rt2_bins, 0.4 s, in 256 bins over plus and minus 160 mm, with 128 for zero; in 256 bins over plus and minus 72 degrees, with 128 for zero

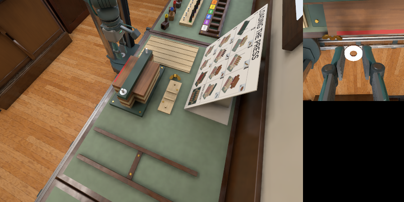R 591 -398 148, 0 0 -100, 35 -94 0, 26. Base. Camera 1015 -627 580, -34 30 -89, 73 69 -4

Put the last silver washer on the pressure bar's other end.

0 161 181 130 128 128 128 255 128 128 128
